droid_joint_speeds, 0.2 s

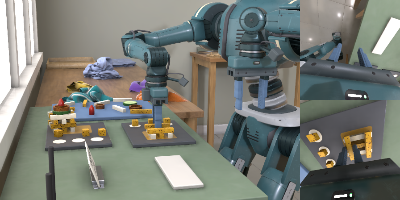R joints 78 18 -91 99 -101 87 97, 403 -7 41, -1 1 -100, 26 97 1, 20. L joints 111 83 -104 134 -83 93 -54, 309 316 157, 0 0 -100, 97 -25 0, 50. Torso joints 415. Base. Camera 999 1126 382, -44 -87 -20, -89 45 0

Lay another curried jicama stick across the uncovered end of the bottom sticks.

[0.00, 0.00, 0.00, -0.01, 0.00, 0.00, -0.01, 0.76, 0.00, 0.00, 0.00, 0.00, 0.00, 0.00, 0.00, 0.55, 0.000, 0.000, 0.000, 0.00]
